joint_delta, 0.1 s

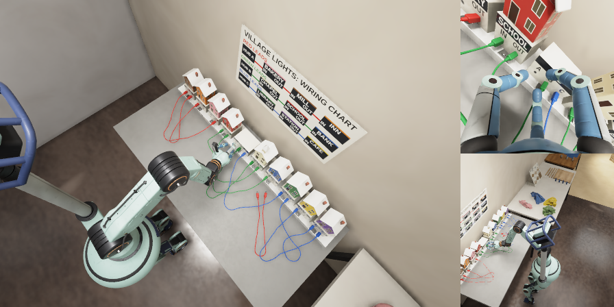R joints 4 42 117 -24 -51 92, 624 34 96, 87 25 -43, 31 -95 8, 35, tips 0 -25 147, 22 12 147, -22 13 146. Torso joints 285. Base. Camera 262 -276 1247, 27 23 -93, 74 -67 5

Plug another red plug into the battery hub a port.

R590483493312510536500t500500500i500500500m500500500 B500500500
